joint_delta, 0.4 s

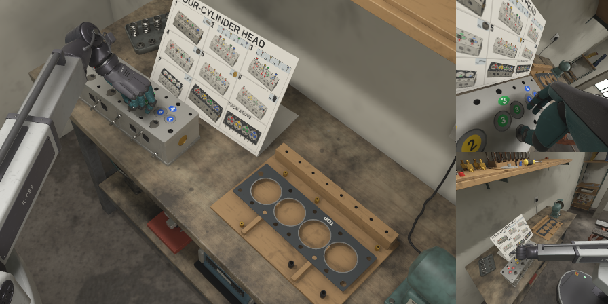R joints -50 87 178 -40 -98 96, 548 405 126, -3 -12 -99, 65 -76 7, 32, tips 14 25 121, 24 72 123, 6 71 123, -9 32 78, -18 32 70. Torso joints 708. Base. Camera 266 -555 1274, 29 51 -81, 87 -50 0

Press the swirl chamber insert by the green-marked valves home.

R497509498490490496491t501499500i499500500m500500500r500500500l500500500 B500500500
